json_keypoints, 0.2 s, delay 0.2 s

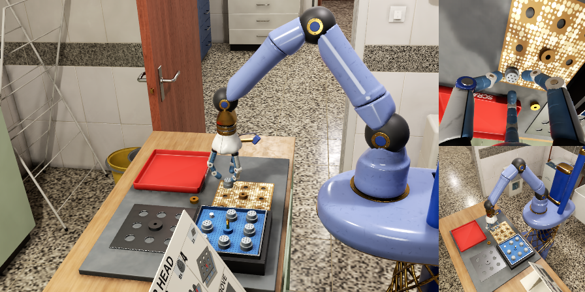R 504 -68 68, 1 0 -100, 28 96 1, 40, tips 0 -27 146, 24 14 147, -24 14 147. Base. Camera 287 1148 841, 17 -86 -48, -98 -17 -5
{"arm": {"points": [502.5, -68.3, 188.4, 495.3, -96.4, 68.2, 511.9, -39.1, 68.6], "thumb": [0.0, -27.4, 146.4], "index": [24.4, 13.6, 146.9], "middle": [-24.2, 14.2, 146.7]}, "base": [0.0, 0.0, 0.000]}

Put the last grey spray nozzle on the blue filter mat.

{"arm": {"points": [502.6, -67.9, 180.6, 496.6, -93.5, 60.5, 511.5, -42.0, 60.7], "thumb": [0.0, -23.9, 146.4], "index": [20.4, 11.6, 146.9], "middle": [-20.7, 11.7, 146.7]}, "base": [-0.1, 0.0, 0.000]}
